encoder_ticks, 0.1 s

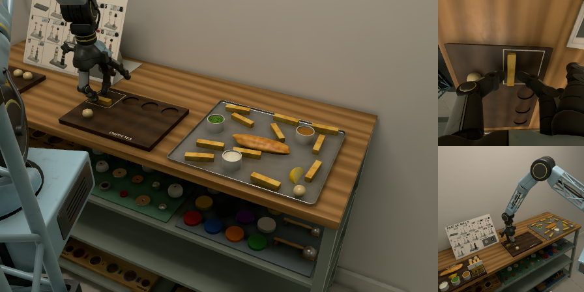R joints -13 48 -6 99 6 31 24, 759 93 918, 5 -2 -100, 94 -35 6, 22, tips 0 -24 176, 30 113 166, 0 22 178, -30 114 165. Torso joints 607. Camera -404 -405 1600, 80 8 -60, 10 -99 1
1902,2590,1976,3169,2114,2404,2324,22,0,-24,176,30,113,166,0,22,178,-30,114,165,607

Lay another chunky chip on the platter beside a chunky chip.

1921,2543,1965,3214,2121,2406,2328,43,0,-36,176,30,122,159,0,34,178,-30,123,159,607
